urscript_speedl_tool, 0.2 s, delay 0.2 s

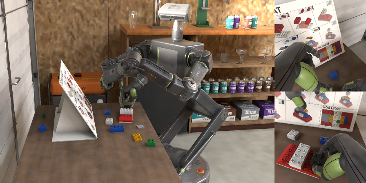R -40 598 1608, -3 87 -49, -100 -1 3, 13, tips 16 27 124, 16 66 125, 7 45 63, -10 43 56, -22 41 51. L -118 476 1552, -2 86 51, 100 1 1, 51, tips 15 -1 124, 15 -91 125, 6 -43 74, -10 -40 66, -22 -39 59. Base. Camera 1382, 1 31 95, 100 -2 0

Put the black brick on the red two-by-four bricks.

speedl(in_tool([0.009, 0.000, -0.025, 0.02, 0.00, 0.01]), a=5) # right
rq_move(254) # right
set_thumb([0.000, 0.000, 0.000]) # right
set_index([0.000, 0.000, 0.000]) # right
set_middle([0.000, 0.000, 0.000]) # right
set_ring([0.000, 0.000, 0.000]) # right
set_little([0.000, 0.000, 0.000]) # right
speedl(in_tool([-0.002, -0.002, 0.001, 0.00, 0.00, 0.00]), a=5) # left
rq_move(121) # left
set_thumb([0.000, 0.000, 0.000]) # left
set_index([0.000, 0.000, 0.000]) # left
set_middle([0.000, 0.000, 0.000]) # left
set_ring([0.000, 0.000, 0.000]) # left
set_little([0.000, 0.000, 0.000]) # left
set_base([0.000, 0.000, 0.00])
